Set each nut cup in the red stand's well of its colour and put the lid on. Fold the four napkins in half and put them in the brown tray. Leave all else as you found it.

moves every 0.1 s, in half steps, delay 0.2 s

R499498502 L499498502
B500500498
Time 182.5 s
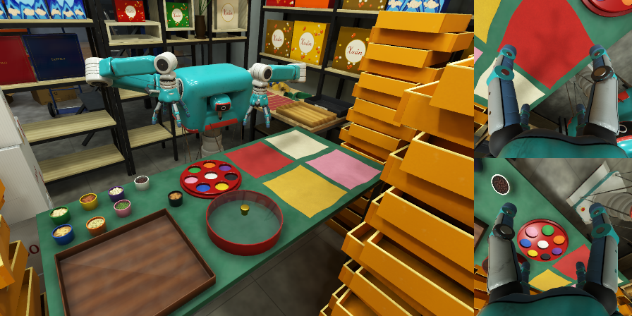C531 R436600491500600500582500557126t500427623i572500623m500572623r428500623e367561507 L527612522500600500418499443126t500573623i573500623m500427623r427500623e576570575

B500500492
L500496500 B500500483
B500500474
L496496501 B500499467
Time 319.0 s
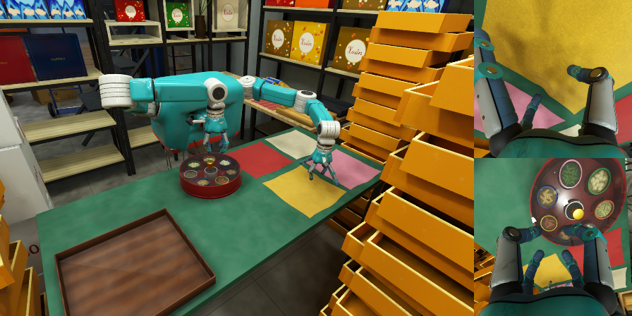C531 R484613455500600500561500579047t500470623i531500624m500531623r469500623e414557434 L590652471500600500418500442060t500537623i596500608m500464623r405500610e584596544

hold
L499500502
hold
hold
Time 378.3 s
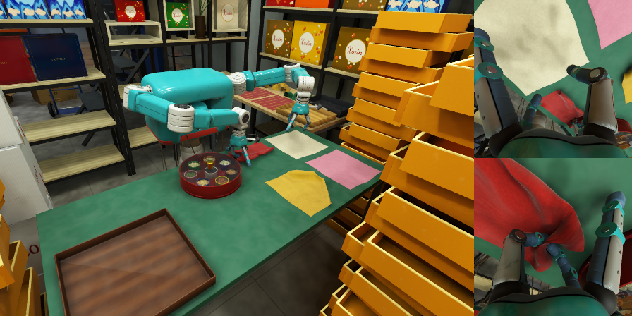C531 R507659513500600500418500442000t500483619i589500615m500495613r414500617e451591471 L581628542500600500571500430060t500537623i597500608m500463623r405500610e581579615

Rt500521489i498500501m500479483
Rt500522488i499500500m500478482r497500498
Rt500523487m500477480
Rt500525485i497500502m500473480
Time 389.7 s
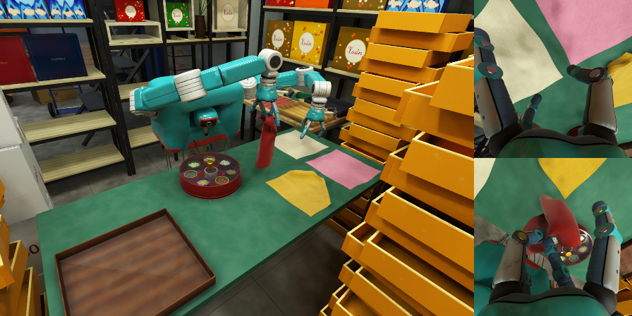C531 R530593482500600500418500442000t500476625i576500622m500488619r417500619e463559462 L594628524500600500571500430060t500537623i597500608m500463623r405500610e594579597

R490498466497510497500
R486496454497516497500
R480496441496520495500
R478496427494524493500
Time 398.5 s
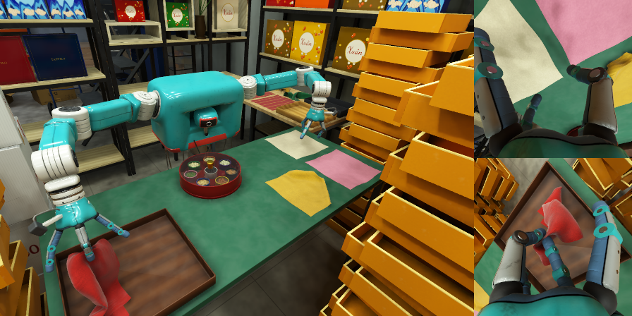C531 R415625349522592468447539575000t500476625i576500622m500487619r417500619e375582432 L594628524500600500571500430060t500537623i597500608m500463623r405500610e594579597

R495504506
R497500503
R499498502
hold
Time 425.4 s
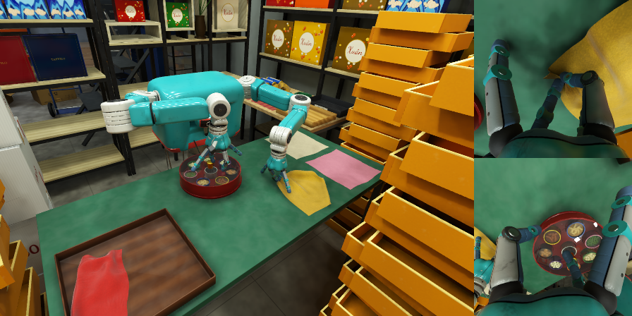C531 R487621439500600500442500582050t500468623i596500608m500532623r404500608e415573429 L544658466501600500582500557000t500522622i581500620m500513619r416500618e575598532

Li497500501r498500499
Li499500500
Li499500500
Li498500501
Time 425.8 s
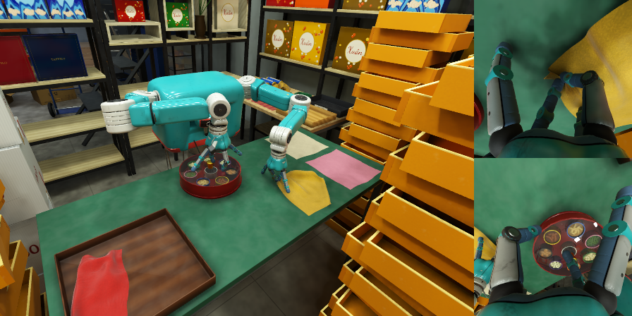C531 R487621439500600500442500582050t500468623i596500608m500532623r404500608e415573429 L544658466501600500582499557000t500523622i577500621m500513618r420500620e575598532

hold
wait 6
R501498504500498500500 L497494505
R506498505500496500500 L494486508
R512498507500494500500 L490478516501502502500
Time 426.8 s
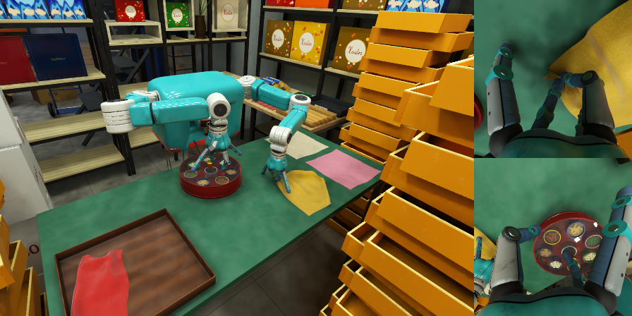C531 R487621439500600500442500582050t500468623i596500608m500532623r404500608e415573429 L544658466501600500582499557000t500523622i575500622m500513618r417500619e575598532

R515500508500492500500 L482472524501504502500t500475486m500526472
R517500509500490500500 L479478535500508500500
R518500511500490500500 L477488540500514500500e516488518
R518500511500490500500 L475494543500516500500
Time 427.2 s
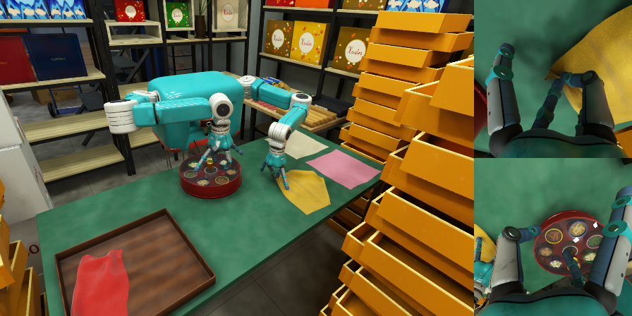C531 R489621440500600500439500579050t500468623i596500608m500532623r404500608e418573429 L542654469500600501583500556000t500522622i575500622m500513618r417500619e577596533

R517502509500490500500 L473496542500516500500
R517502509500490500500 L475496543500516500500
R520502511500488500500 L478496544500516500500
R520500511500490500500 L480494546500514500500
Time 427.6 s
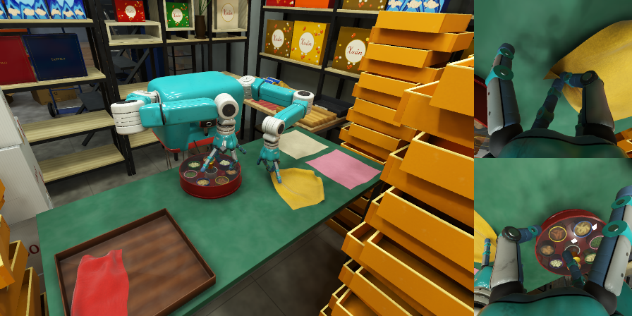C531 R493622441500600500433500574050t500468623i596500608m500532623r404500608e422574430 L537653478500600500588500547000t500522622i575500622m500513618r417500619e580595537

R518500511500490500500 L483496547500516500500
R518500511499490498500 L487496548500518500500
R520500511499488498500 L491496547500522500500
R517500509500490500500 L495496545502522499500
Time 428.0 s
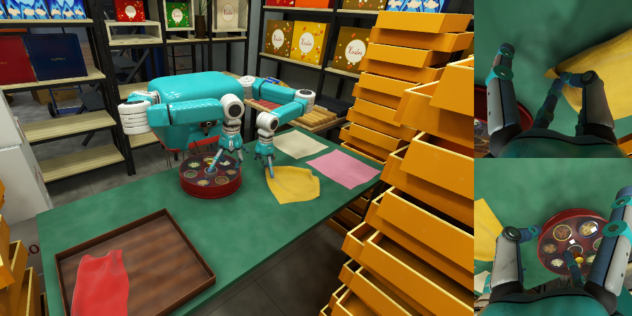C531 R497623443500600500427499569050t500468623i596500608m500532623r404500608e427575431 L533652487500600500593500536000t500522622i575500622m500513618r417500619e583594541

R517500509498490501500 L495498547502524501500
R517500509498490501500 L498498549501524502500
R520500511500490500500 L500498548500522500500
R520500511500490500500 L504498547500522500500
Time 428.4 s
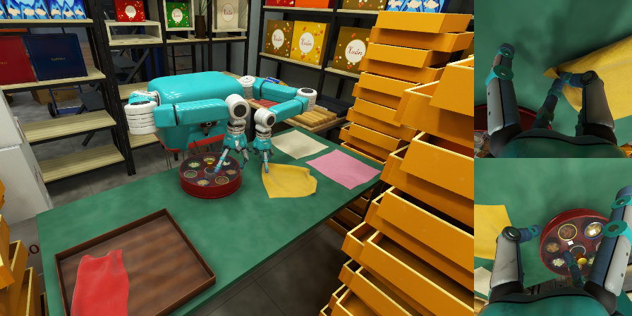C531 R502624445500600500422500563050t500468623i596500608m500532623r404500608e431575432 L532652497500600500598500520000t500522622i575500622m500513618r417500619e586594546

R518500511499490498500 L506498546500522500500
R518500511499488498500 L509496545500524500500
R517500509500490500500 L511496543502524499500
R517500509500490500500 L513498542502522499500
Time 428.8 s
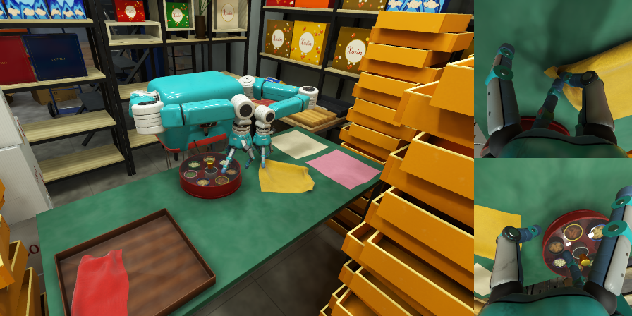C531 R506624447500600500417500557050t500468623i596500608m500532623r404500608e435576434 L533653507500600500600500504000t500522622i575500622m500513618r417500619e589594553

R520502511500490500500 L516500539500522500500
R520500511500488500500 L517498537500524500500
R517500509500490500500 L519498534500522500500
R518500511500490500500 L522498533500522500500
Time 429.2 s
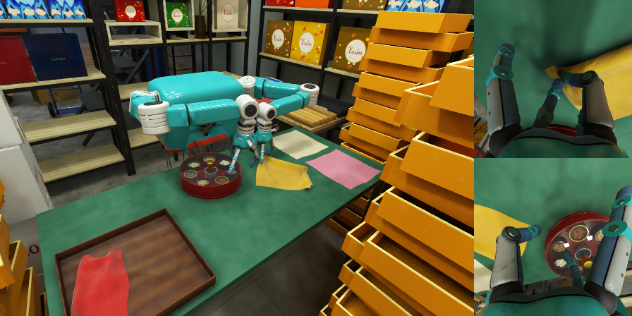C531 R510625449500600500413500550050t500468623i596500608m500532623r404500608e440576436 L536653516500600500599500486000t500522622i575500622m500513618r417500619e592592561

R518500511499490498500 L522498533500522500500
R516500510499490498500 L521498529500520500500e506486540
R512500507500492500500 L515498523500516500500e506484534
R509500503 L511498516500512500500e503494524
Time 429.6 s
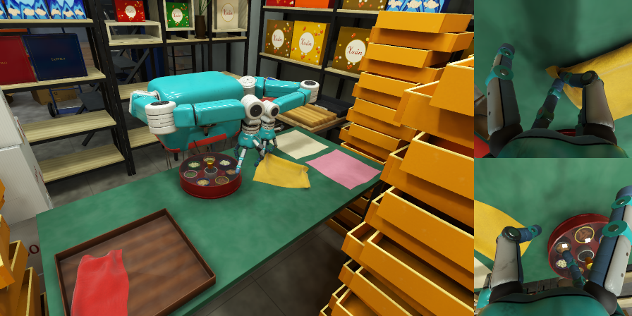C531 R514626451500600500410500543050t500468623i596500608m500532623r404500608e444577438 L541653523500600500595500470000t500522622i575500622m500513618r417500619e595591571

R506498505500498500500 L507498510e503500516
L504498505500502500500e500500506
Le501500502
hold
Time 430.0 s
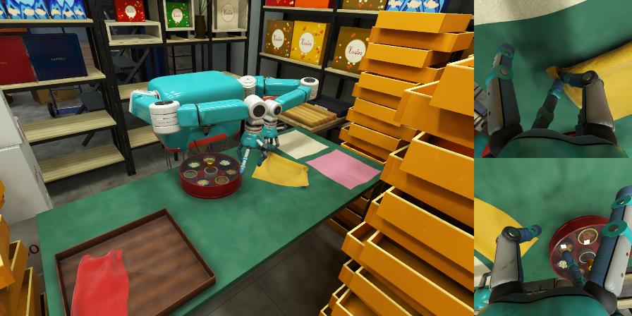C531 R517626452500600500408500539050t500468623i596500608m500532623r404500608e446577439 L543653526500600500592500462000t500522622i575500622m500513618r417500619e595589576

hold
hold
R503502510
R510508518500498500500
R517516528
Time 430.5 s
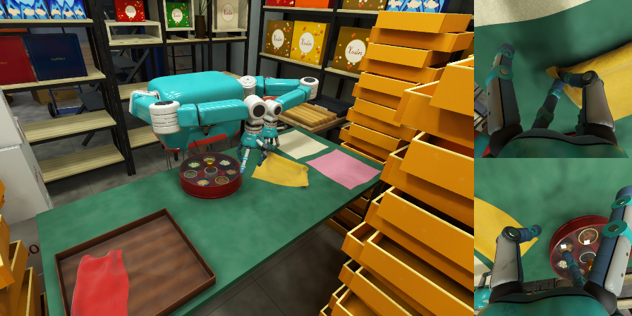C531 R517626452500600500408500539050t500468623i596500608m500532623r404500608e446577439 L544653527500600500592500461000t500522622i575500622m500513618r417500619e595589577

R522522537
R526526544500498500500
R526526546
R526526546
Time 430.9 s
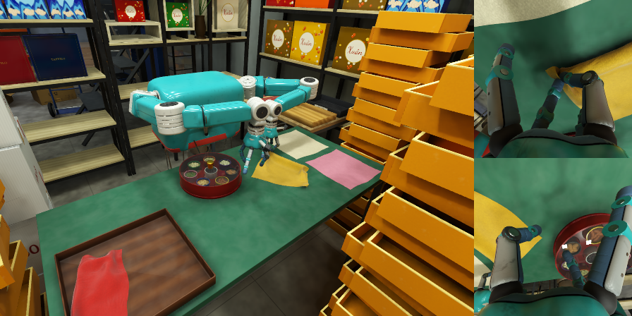C531 R520630458500600500408500538050t500468623i596500608m500532623r404500608e450579441 L544653527500600500592500461000t500522622i575500622m500513618r417500619e595589577

R526526546499498498500
R526528546
R526530544500498500500
R521536542
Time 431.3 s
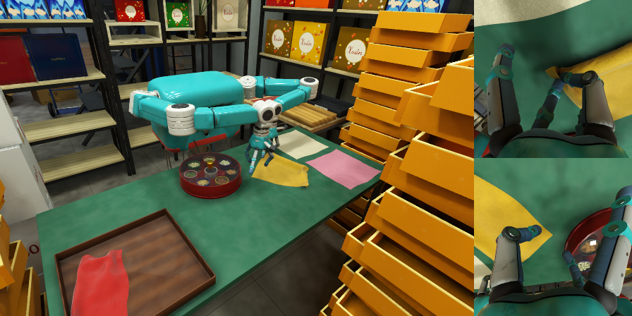C531 R526636467500600500407500537050t500468623i596500608m500532623r404500608e457582447 L544653527500600500592500461000t500522622i575500622m500513618r417500619e595589577

R515540535
R506540527
R503534518
R502524512
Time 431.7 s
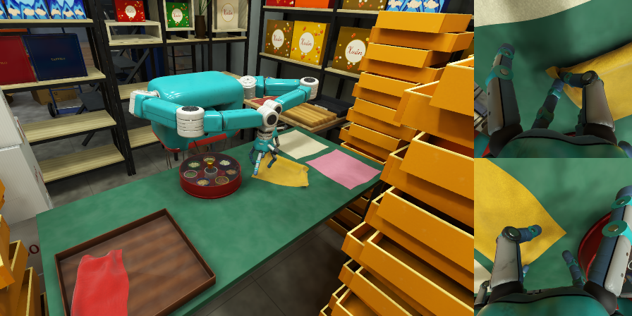C531 R531644476500600500407499536050t500468623i596500608m500532623r404500608e463587452 L544653527500600500592500461000t500522622i575500622m500513618r417500619e595589577

R500514506
R499504504
hold
hold
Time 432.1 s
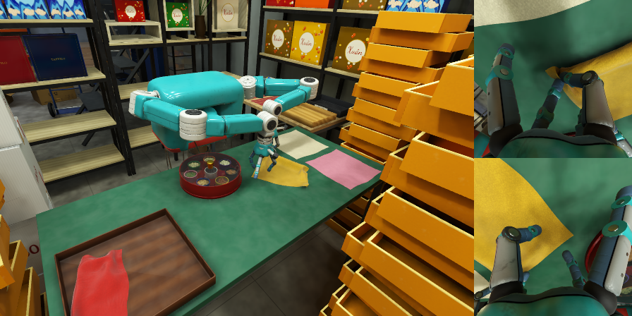C531 R532650479500600500407500536050t500468623i596500608m500532623r404500608e464590453 L544653527500600500592500461000t500522622i575500622m500513618r417500619e595589577

R498502501
R496510501
R494518502
R496522501
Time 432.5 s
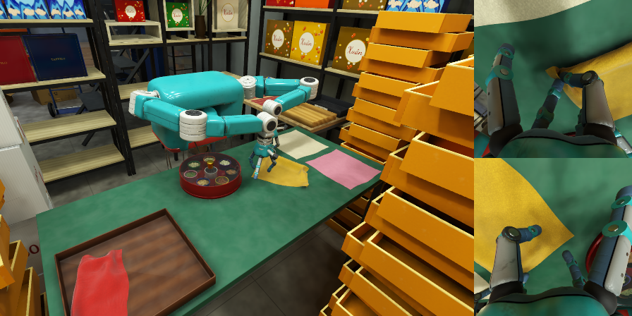C531 R532651479500600500407500536050t500468623i596500608m500532623r404500608e464590453 L544653527500600500592500461000t500522622i575500622m500513618r417500619e595589577

R496524501
R499520502
R499514502
R498508501
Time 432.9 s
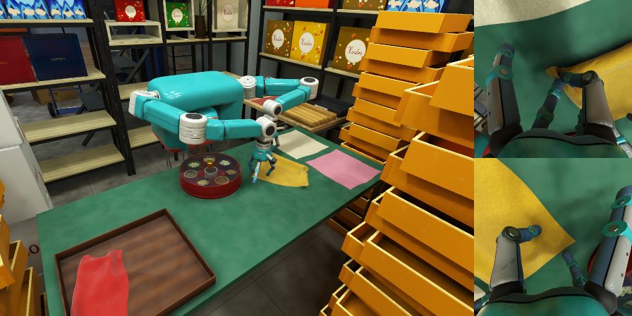C531 R531656479500600500407500536050t500468623i596500608m500532623r404500608e464593453 L544653527500600500592500461000t500522622i575500622m500513618r417500619e595589577

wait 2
R500500500t500504500m500497500
Rt500505500m500496500
R498502501t500505500
Rt500506500m500495500
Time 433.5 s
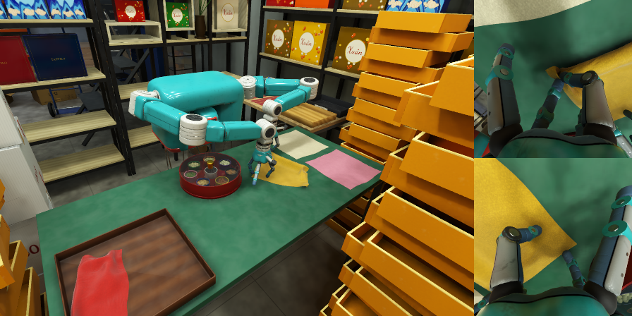C531 R531658479500600500407500536049t500469623i596500608m500532623r404500608e464594453 L544653527500600500592500461000t500522622i575500622m500513618r417500619e595589577

Rt500502499m500495500
Rt500501499
Rm500495500
hold
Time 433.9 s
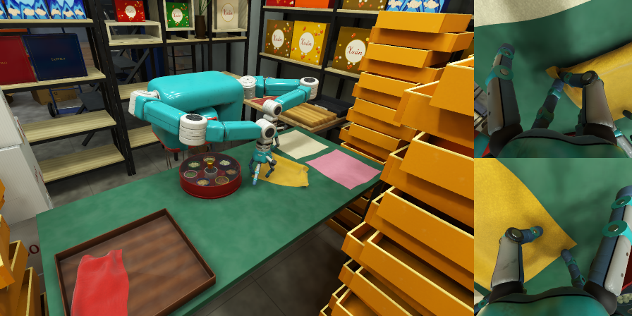C531 R531658479500600500407500536043t500471623i596500608m500528623r404500608e464594453 L544653527500600500592500461000t500522622i575500622m500513618r417500619e595589577

Rm500495500
Rt500501500m500499500
Rt500512496i497500502m500484493r502500502
Rt500522490i495500504m500470484r504500504
Rt500526486i495500504m500465477r505500504
Rt500518490i495500504m500476484r506500505
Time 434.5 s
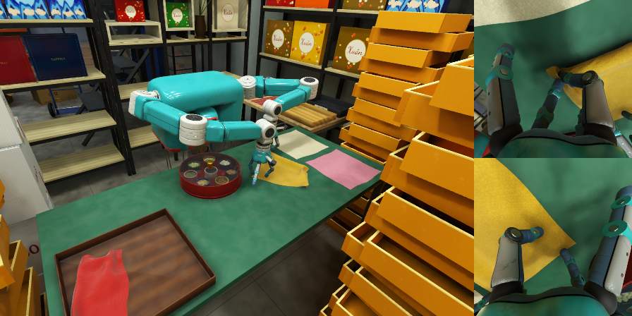C531 R531658479500600501407499536035t500474622i596500609m500523622r404500609e464594453 L543653527500600500592500461000t500522622i575500622m500513618r417500619e595589577

Rt500488509i504500497m500516513r497500497
Rt500490509m500514513
Rt500495506m500511510r496500496
Rt500506502m500502503
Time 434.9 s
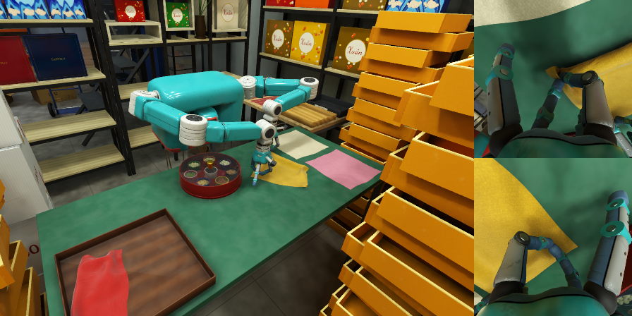C531 R531659479500600500407500536000t500490617i592500612m500501613r408500612e464595453 L544653527500600500592500461000t500522622i575500622m500513618r417500619e595589577

Rt500510502m500498502
R498498501t500509501m500497501
Rt500501499m500495500
Rm500494500
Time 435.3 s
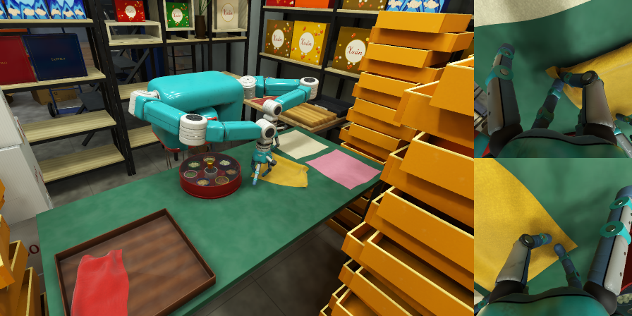C531 R531658479500600500407500536008t500490624i597500608m500511623r407500612e464594453 L544653527500600500592500461000t500522622i575500622m500513618r417500619e595589577

R497502503t500498499m500494500
Rm500493502
R500500500t500495500m500504501r498500498
R502496499t500486500m500521497
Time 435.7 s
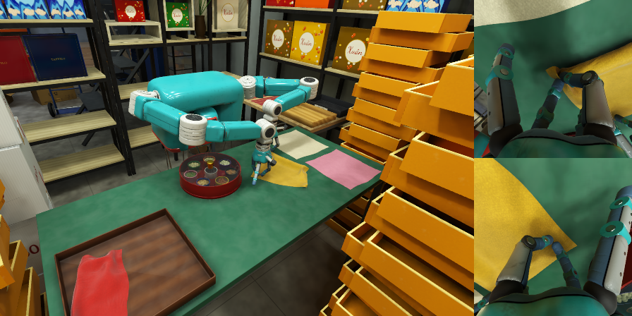C531 R531658479500600500407500536001t500491623i597500608m500506624r407500612e464594453 L543653527500600500592500461000t500522622i575500622m500513618r417500619e595589577

R501494498t500479500m500535493r498500498
R500490500t500480500m500533495r498500498
Rm500517500
Rm500504502
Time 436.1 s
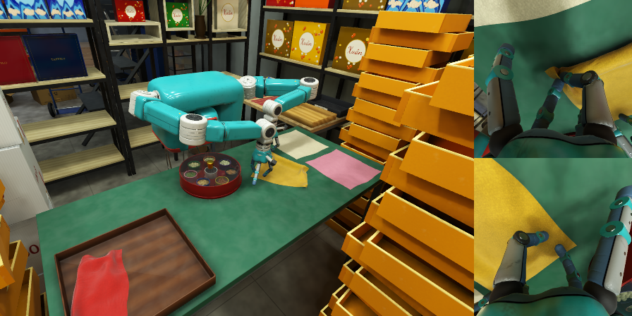C531 R531657479500600500407500536028t500478623i597500608m500519622r409500613e464594453 L544653527500600500592500461000t500522622i575500622m500513618r417500619e595589577

hold
Rm500498501
Rm500499501
hold
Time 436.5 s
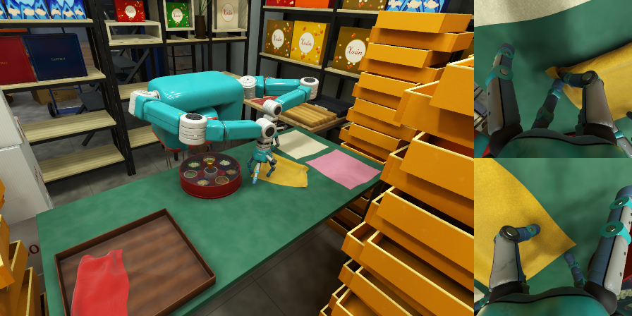C531 R531657479500600500407500536056t500465623i597500608m500535622r410500614e464593453 L544653527500600500592500461000t500522622i575500622m500513618r417500619e595589577

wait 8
R500504500
R500510500
R498512501
R498510501
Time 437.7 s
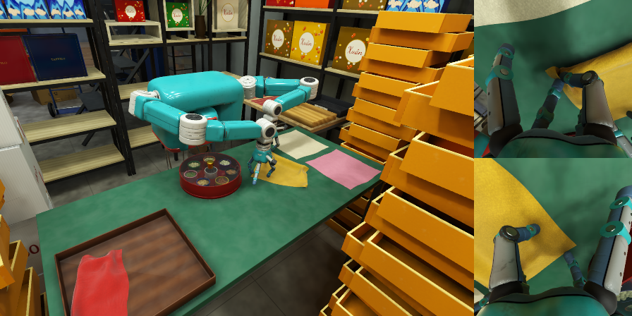C531 R531658478500600500407500536056t500465623i597500608m500535623r410500614e464594453 L544653527500600500592500461000t500522622i575500622m500513618r417500619e595589577

hold
R500512500
Rt500503500m500496500r494500495
Rt500507499i498500502m500490498r496500497
Rt500511497i495500504m500483496r499500499
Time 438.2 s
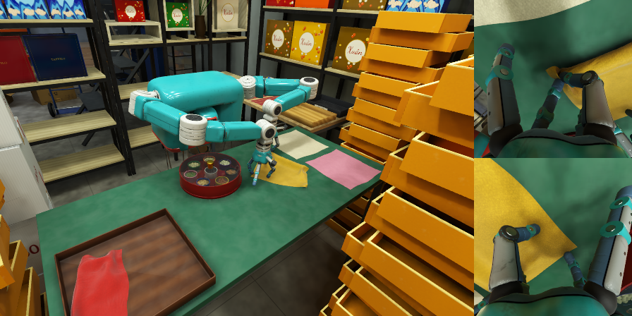C531 R531658478500600500407500536056t500466623i597500608m500535622r410500614e464594453 L543653527500600500592500461000t500522622i575500622m500513618r417500619e595589577

Rt500513497i493500505m500480495r504500503
Rt500510498i495500504m500488497r506500504
Rt500510498i495500504m500494499r505500504
Rt500507500i494500504m500501502r506500504
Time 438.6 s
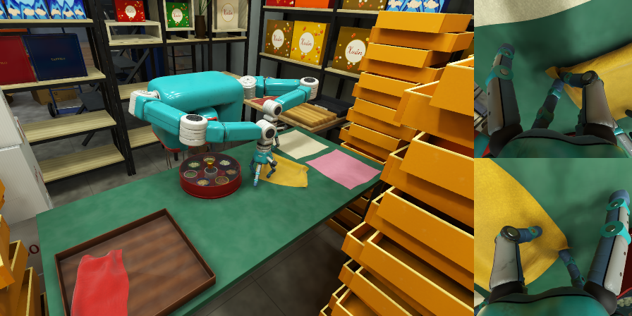C531 R532659478501600500407501536036t500470621i591500613m500520619r409500613e464595453 L544653527500600500592500461000t500522622i575500622m500513618r417500619e595589577

Rt500505500m500504503r506500504
Rt500504500i496500503m500505502r502500501
Rt500504500i497500502m500504502
Rt500503500i500500499m500504501
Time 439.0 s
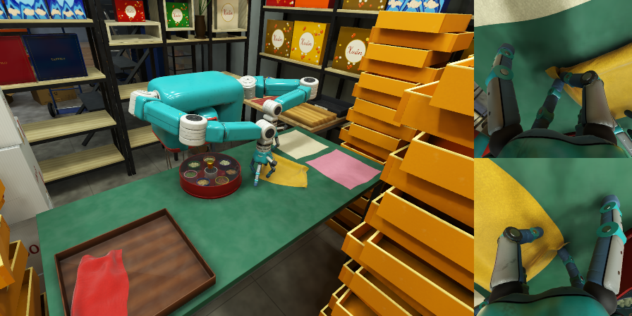C531 R532659478502600500407502536035t500471622i585500617m500520621r416500618e464594453 L543653527500600500592500461000t500522622i575500622m500513618r417500619e595589577

Ri504500497m500503501r497500498
Rm500503501r496500497
R493510504t500502500i506500496r495500496
Ri504500497m500503501r495500496
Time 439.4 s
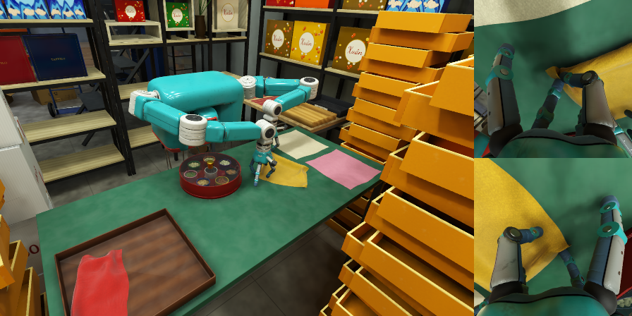C531 R532659478502600500407502536038t500471622i586500616m500523622r414500617e464594453 L543653527500600500592500461000t500522622i575500622m500513618r417500619e595589577

Rt500505500i504500497m500499500r496500497
Rt500514496i501500499m500486495r499500500
Rt500524490i496500503m500474486r503500502
Rt500529485i494500504m500470480r505500504
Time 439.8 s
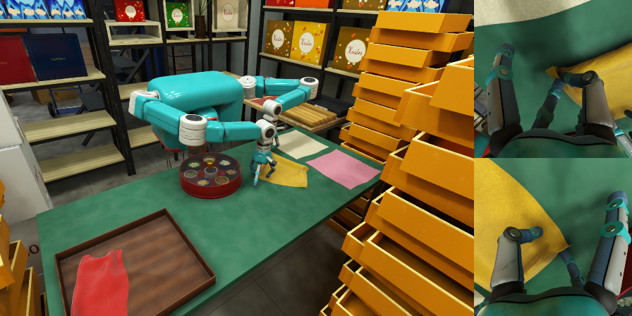C531 R532658478502600500407502536038t500471623i591500613m500523622r409500613e464594453 L543653527500600500592500461000t500522622i575500622m500513618r417500619e595589577

Rt500522488m500478485r506500504
Rt500512494i494500504m500487493r506500504
Ri494500503r506500504
Rt500514492i494500503m500485491r506500503
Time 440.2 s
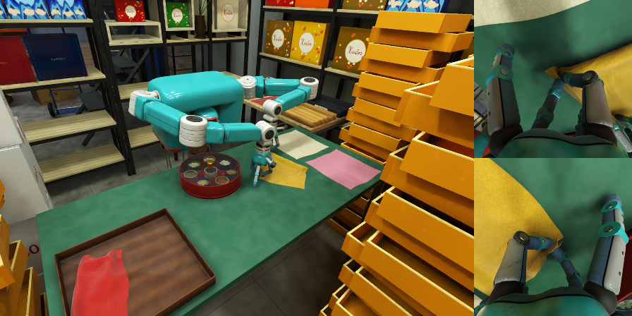C531 R531660479500600500407500536000t500491616i585500616m500503612r414500616e464595453 L544653527500600500592500461000t500522622i575500622m500513618r417500619e595589577

Rt500517490i494500503m500482489
Rt500519490m500482489r504500502
Rt500520489i496500502m500480487r505500503
Rt500521487m500479485r505500503
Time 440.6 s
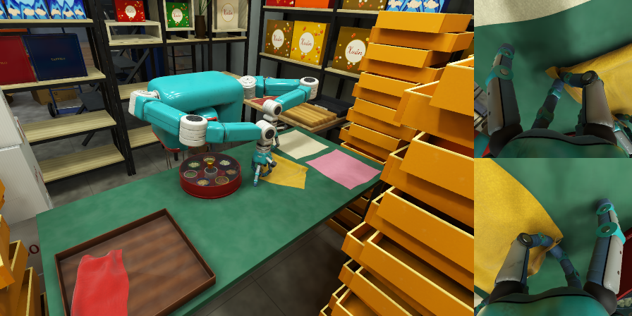C531 R531659479500600500407500536000t500490619i579500620m500502614r419500619e464595453 L543653527500600500592500461000t500522622i575500622m500513618r417500619e595589577

Rt500523485m500477483
Rm500476482r501500500
hold
Rm500475480r501500500
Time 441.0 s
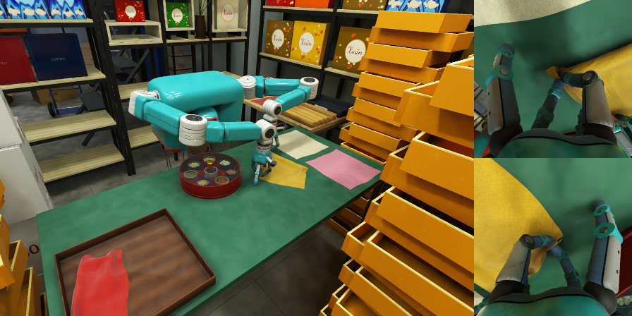C531 R531659479501600500407500536000t500491621i576500621m500503617r423500622e464595453 L543653527500600500592500461000t500522622i575500622m500513618r417500619e595589577

Rt500523483
R498508501m500474479
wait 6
R500502500 L504490499
R499492498 L506482498500502500500
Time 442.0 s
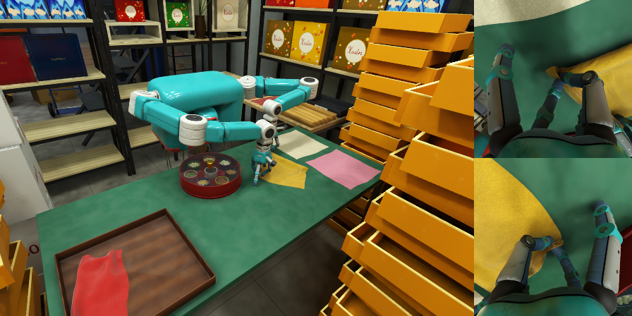C531 R531659479500600500407500536000t500492621i576500621m500504618r424500621e464594453 L543653527500600500592500461000t500522622i575500622m500513618r417500619e595589577

R501476498498502501500 L511472495500504500500
R503462497 L515464493500506500500
R505454496500504500500m500474478 L516460491500508500500
R503452497 L517458488500510500500
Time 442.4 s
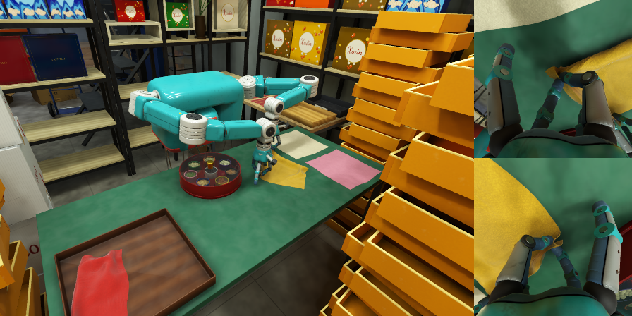C531 R531656478500600500407500537000t500491622i576500621m500503618r424500621e464593453 L545649526500600500592500460000t500522622i575500622m500513618r417500619e595587578

R501452496500506500500 L519458486500512500500
R499452498500508500500 L519460486500514500500
R497452497500512500500 L519460486500516500500
R496452495500516500500 L520460484500516500500
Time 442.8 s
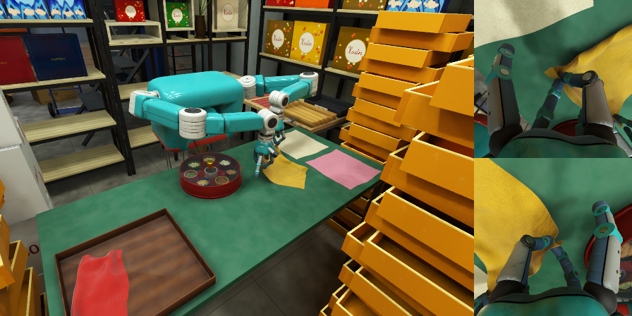C531 R532646477500600500408500540000t500491622i576500621m500503618r424500621e464588453 L549640523500600500588500453000t500522622i575500622m500513618r417500619e595582579

R494452495500516500500 L520460484500516500500
R493452496498516501500 L519460486500516500500
R493452498500516500500 L519460486500516500500
R493452498500516500500 L518460484499514498500
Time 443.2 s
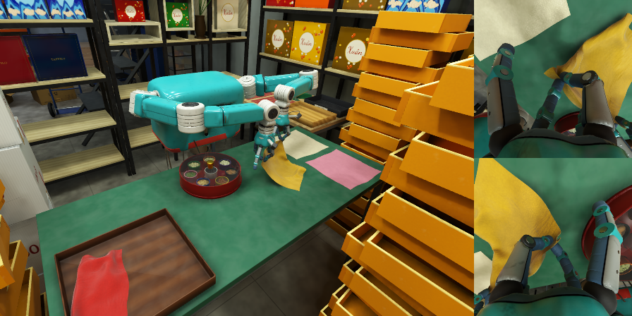C531 R531636476500600500413500550000t500491622i576500621m500503618r424500621e463583453 L554632519500600500582501442000t500522622i575500622m500513618r417500619e595579580

R493452498500516500500 L516458485499514498500
R493452498500514500500 L514456485500514500500
R494452500500512500500 L513454488498512501500
R494452502500512500500 L511456488500512500500
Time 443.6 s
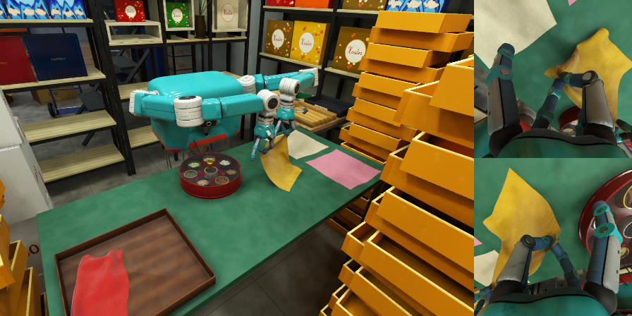C531 R530626475500600500420500560000t500491622i576500621m500503618r424500621e462577452 L558624516500600500575500434000t500522622i575500622m500513618r417500619e594576579

R493452504500512500500 L511456488500512500500
R493452504500512500500 L509454487500512500500e495482491
R493452504498510501500 L509454489500510500500e493478492
R493452504498510501500 L509454489500510500500
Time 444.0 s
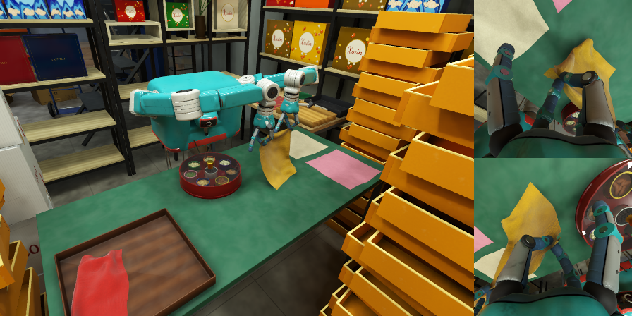C531 R529616475500600500426500567000t500491622i576500621m500503618r424500621e461571453 L561614513500600500569500427000t500522622i575500622m500513618r417500619e593573577

R493452504500512500500 L509456489500512500500
R495452504500512500500 L511456486500512500500
R495460504500510500500 L509462489500510500500
R495468506500508500500 L507468494499508498500
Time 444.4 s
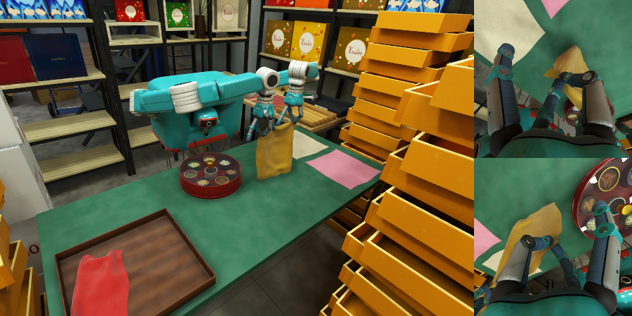C531 R528606476500600500432500573000t500491622i576500621m500503618r424500621e460566454 L563605510500600500562500422000t500522622i575500622m500513618r417500619e592569575

R497476503 L503478497499506498500
R496484501500502500500 L501484498e496486501
R496490501500502500500
hold
